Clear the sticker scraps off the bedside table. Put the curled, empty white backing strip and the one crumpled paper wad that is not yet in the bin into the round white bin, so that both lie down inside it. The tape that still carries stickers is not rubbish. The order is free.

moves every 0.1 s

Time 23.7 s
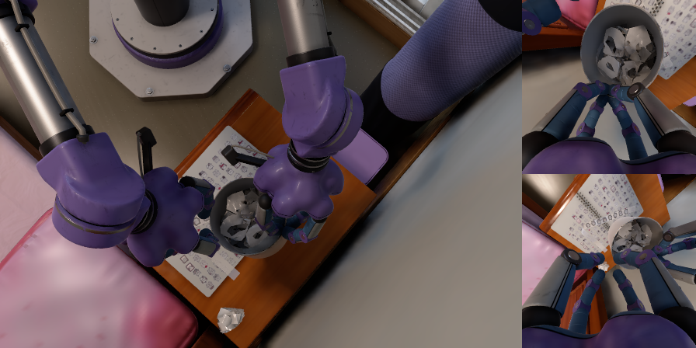C581 R472702258523597496578479441030t500475679i525500679m500525679r476500679 L508713258485586452446533577000t500509678i510502679m501489677r490497676

R501506501498495506500 L488497492500508500500
R501504501499497504500 L493498495500505500500
hold
hold
hold
hold
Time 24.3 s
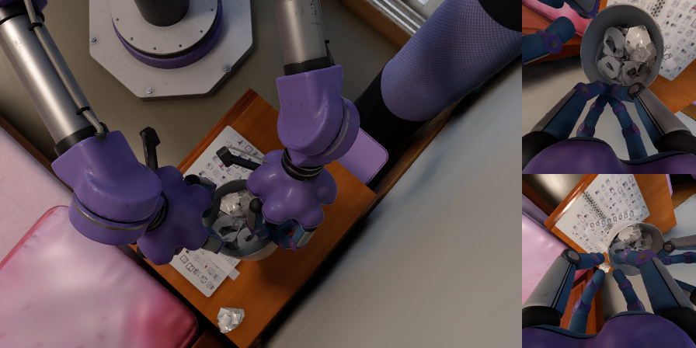C581 R472703258519598496581482444030t500475679i525500679m500525679r476500679 L505712256482586453451534580001t500509678i510502678m501489677r490497676

R501505500498499500500
R502511501497497500500
R503517502497496500500
R503519501496496500500
R503519500497497500500
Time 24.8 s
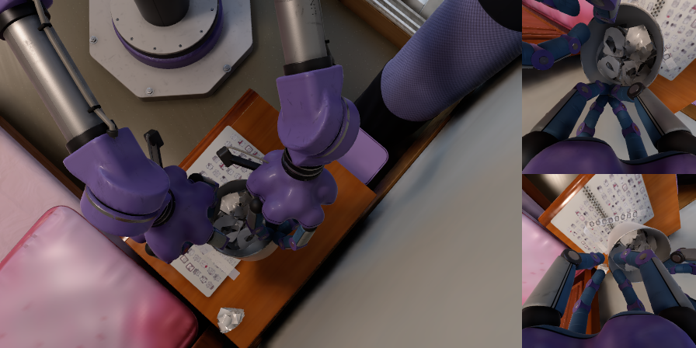C581 R473711258519598492584479450030t500475679i525500679m500525679r476500679 L505712256482586453451534580001t500509678i510502678m501489677r490497676

R502517499t500506500i495500500m500495500r505500500
R502514497
R501512499t500506500i494500500m500494500r505500500
R501506499t500506500i494500500m500494500r505500500
Rt500506500i494500500m500494500r505500500
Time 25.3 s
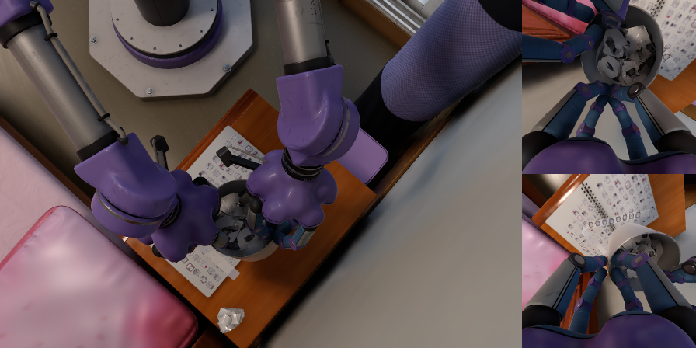C581 R474716257519598491584479451014t500484679i518500680m500518680r482500679 L505712256482586453451534580001t500509678i510502678m501489677r490497676

Rt500506500i494500500m500494500r505500500
Rt500506500i493500499m500493499r505500500
Rt500501499i492500499m500493499r506500500
Ri492499499m499492499r506500500 Lm499538468
Rt500504498i495499497m499496497r503500498
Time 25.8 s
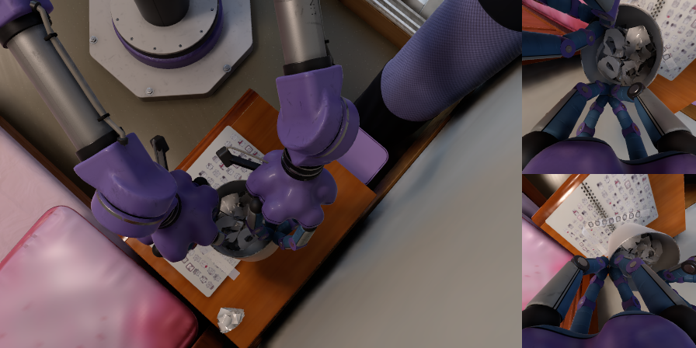C581 R474716257519598491584479451007t500486680i513501682m501513681r487499681 L505712256482587453451534580001t500509678i510502678m501489677r490497676

Rt500517491i479499486m499480486r519501487
Rt500528482i464499471m499464472r534501473
Rt500533475i455499460m499455460r543500462
Rt500532476i456498461m499455461r542500464
Rt500531477i456498462m499456462r541500465
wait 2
Lt500484490i476499484m499521486r521502486
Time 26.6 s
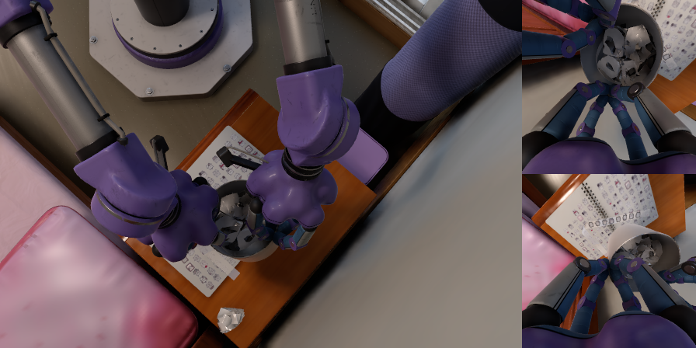C581 R474716258519598492585479451001t500491678i511502679m501512679r490500678 L505712256482586453451534580001t500509678i510502679m501489677r490497676

Lt500501500i499500500m500501500r501500500
Lt500502500i502500500m500498500r498500500
Lt500512500i512499500m500488501r488501501
Rt500529479i459497465m499458465r538500468 Lt500513500i513498499m500489500r488502500
Ri458497464r539500467 Lm500490501r490503501
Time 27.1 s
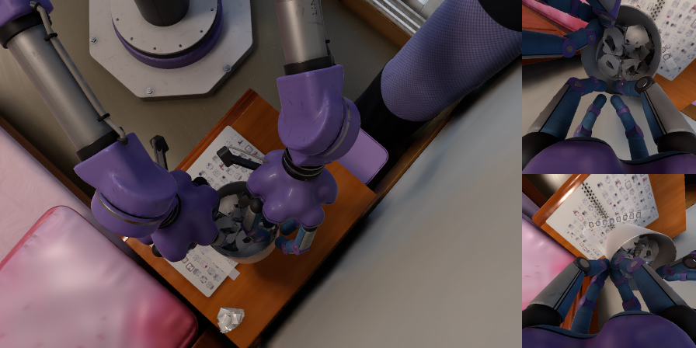C581 R474716258519598491584479451001t500491678i511502679m501512679r490500678 L505712256482586453451534580025t500523679i522501679m501478678r479498678

Rt500524483i464497471m499463471r533500474 Lr494502501
Rt500522486i467497475m499466475r530500478
hold
Ri467496475
hold
L500499500
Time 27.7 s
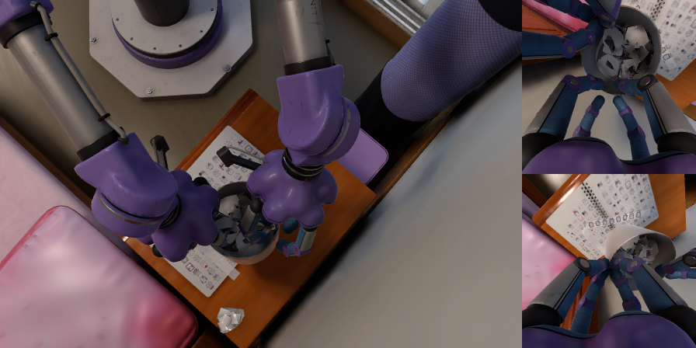C581 R474716258519598491584479451002t500490679i511502679m501512679r489500678 L505712256482586453451533580031t500525679i526500679m501475679r475500679

L500496500499500500500
L500491501498500501500
L504489506497501502500
L511488513495501503500
L519492521492501505500
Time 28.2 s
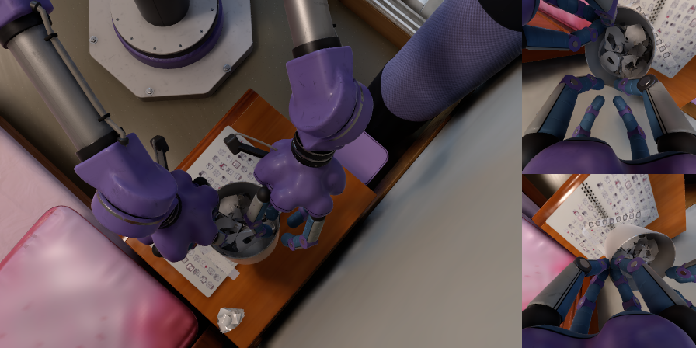C581 R474716258519598491584479451002t500490679i511502679m501512679r489500678 L508707259479583448450537579031t500525679i526500679m501475679r475500679

L527498529491501506500
L531504532490501506500
L531505530491502506500
L525505525492502505500
L518503517494501503500
